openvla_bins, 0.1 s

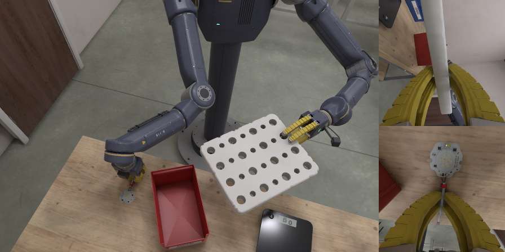R -205 189 1060, 3 48 88, -96 -23 16, 3. L 318 49 929, -86 43 -29, 0 -55 -83, 24. Camera 992, 0 -55 -83

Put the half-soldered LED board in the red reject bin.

128 124 123 129 126 126 0 128 128 128 128 128 128 39
